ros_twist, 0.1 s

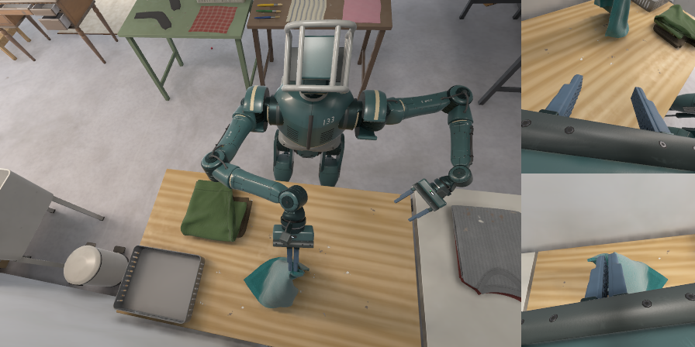R 619 -12 1230, 76 7 -65, 10 -99 1, 4. L 342 372 1047, 48 -70 -52, -82 -57 1, 68. Base. Camera 705 -2 2035, -41 -17 -90, -15 98 -11

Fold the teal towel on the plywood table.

right_twist: {linear: {x: -0.034, y: 0.027, z: 0.118}, angular: {x: 0.01, y: -0.11, z: 0.02}}
right_gripper: {position: 0.003}
left_twist: {linear: {x: 0.000, y: 0.000, z: 0.000}, angular: {x: 0.00, y: 0.00, z: 0.00}}
left_gripper: {position: 0.068}
cmd_vel: {linear: {x: 0.000, y: 0.000}, angular: {z: 0.00}}
